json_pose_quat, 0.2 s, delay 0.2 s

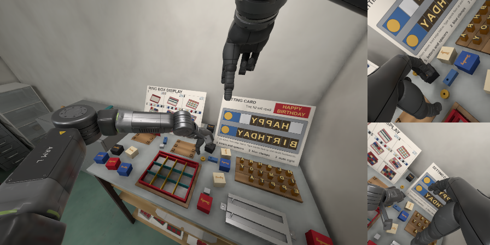R 437 -3 440, 0 0 -100, 100 0 0, 96, tips 15 -12 123, 24 105 124, 6 106 125, -10 40 66, -21 39 59. L 532 43 106, 2 -5 -100, -84 55 -4, 56, tips 15 -11 124, 24 -82 125, 6 -83 125, -10 -40 66, -21 -39 60. Base. Head 15 31. Camera 116 24 544, 79 22 -58, 26 -97 -2
{"right": {"position": [0.437, -0.003, 0.440], "rotation": [0.001, -0.707, -0.707, 0.000], "gripper": 0.096, "thumb": [0.015, -0.012, 0.123], "index": [0.024, 0.105, 0.124], "middle": [0.006, 0.106, 0.125], "ring": [-0.010, 0.040, 0.066], "little": [-0.021, 0.039, 0.059]}, "left": {"position": [0.532, 0.043, 0.106], "rotation": [0.004, 0.475, -0.879, 0.027], "gripper": 0.056, "thumb": [0.015, -0.011, 0.124], "index": [0.024, -0.082, 0.125], "middle": [0.006, -0.083, 0.125], "ring": [-0.010, -0.040, 0.066], "little": [-0.021, -0.039, 0.060]}, "base": [0.000, 0.000, 0.000], "head": [0.259, 0.544]}

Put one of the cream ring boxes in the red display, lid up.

{"right": {"position": [0.437, -0.003, 0.439], "index": [0.023, 0.106, 0.124], "ring": [-0.010, 0.040, 0.067], "little": [-0.021, 0.039, 0.060]}, "left": {"position": [0.556, 0.001, 0.102], "rotation": [-0.001, 0.607, -0.794, 0.019], "gripper": 0.057, "little": [-0.021, -0.039, 0.059]}}
